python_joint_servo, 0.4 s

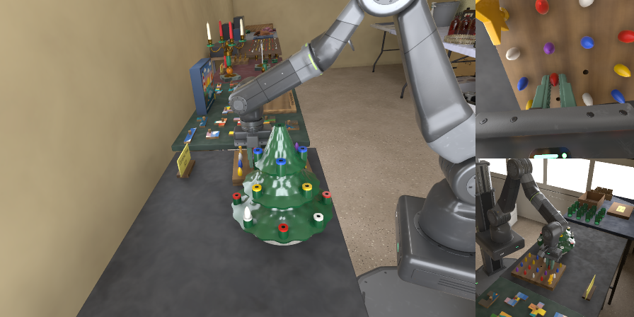R joints -6 40 80 0 61 76, 589 -13 39, 0 0 -100, -94 -34 0, 13. Torso joints 301. Base. Camera 300 649 478, 40 -77 -50, -90 -42 -9
arm.servo_j([-0.097, 0.693, 1.393, 0.003, 1.059, 1.321])
arm.gripper.move(0.013)
torso.move(0.301)
base.move(0.000, 0.000, 0.000)

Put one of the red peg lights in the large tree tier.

arm.servo_j([-0.110, 0.644, 1.353, 0.003, 1.148, 1.334])
arm.gripper.move(0.000)
